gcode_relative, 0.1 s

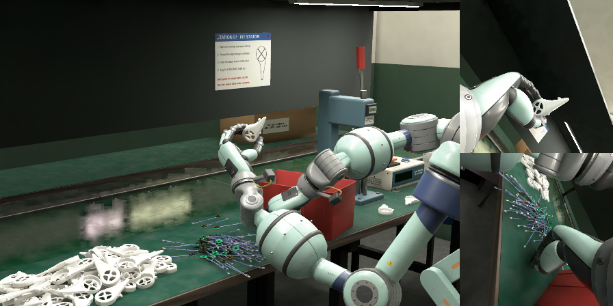R 528 236 15, 28 -21 -94, 61 79 0, 0, tips 15 40 123, 17 55 124, 6 45 64, -10 43 56. L 597 282 265, 32 -87 38, -75 -48 -46, 33, tips 15 -19 124, 24 -67 126, 6 -67 125, -10 -43 56. Camera -509 1371 539, 72 -67 -20, -68 -73 0

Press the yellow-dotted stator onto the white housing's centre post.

T1 G91 G1 X0.2 Y0.3 Z1.8
T2 G91 G1 X0.0 Y0.0 Z0.0 A0.0 B0.0 C0.0 S18.6
